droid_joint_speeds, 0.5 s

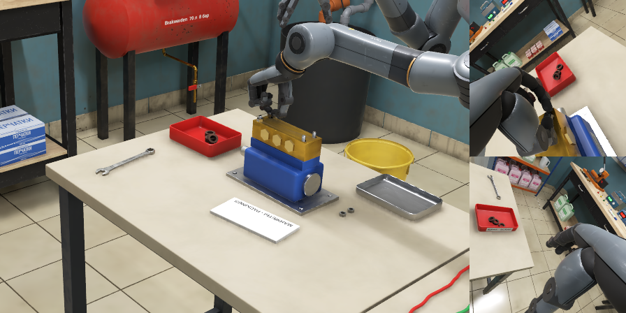R joints 9 10 -18 135 -2 -106 22, 479 -174 263, 0 0 -100, 100 0 0, 96, tips 17 -13 122, 29 106 123, 6 107 125, -18 107 121. L joints 29 57 -43 111 57 -54 8, 567 163 145, -1 1 -100, -74 67 1, 0, tips 17 -33 107, 25 -56 109, 6 -44 69, -13 -40 61. Torso joints 740. Base. Camera 634 1745 787, 0 -90 -43, -100 -3 5

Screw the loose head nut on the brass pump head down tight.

[0.00, 0.00, 0.00, 0.01, 0.00, 0.00, 0.00, 0.00, 0.000, 0.000, 0.000, 0.000, 0.000, 0.000, 0.000, 0.000, 0.000, 0.000, 0.000, 0.000, 0.42, -0.18, -0.02, -0.63, 1.23, -0.57, -2.07, 0.98, -0.007, 0.041, 0.018, 0.004, -0.038, 0.025, 0.000, 0.000, 0.003, 0.000, 0.000, 0.003, 0.000, 0.000, 0.000, 0.000]
